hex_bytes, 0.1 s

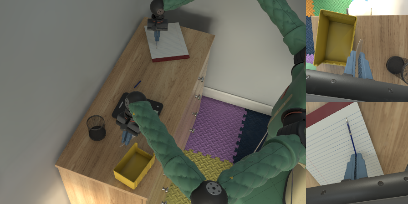R 48 1514 1627, -1 100 -7, -100 -1 2, 1. L -93 1422 891, -22 93 -30, -81 0 59, 8. Camera 1569, 1 79 61, 100 -2 0

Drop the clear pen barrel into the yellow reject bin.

79E7CD8728037C67CDFFA89972C82781A7E07FFFFB
